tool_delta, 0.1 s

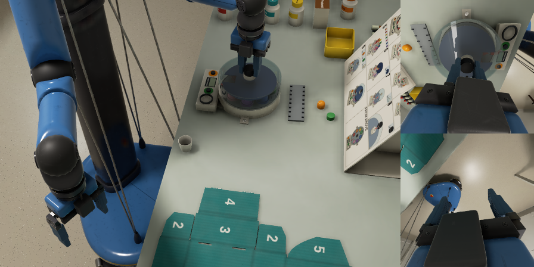R -297 970 624, 0 100 0, -66 0 -75, 94. L 83 1006 1126, 0 100 0, -92 0 39, 31. Base. Camera 1113, -4 75 66, 100 5 0

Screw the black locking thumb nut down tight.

R500500500 L499501500501500552493 B500500500
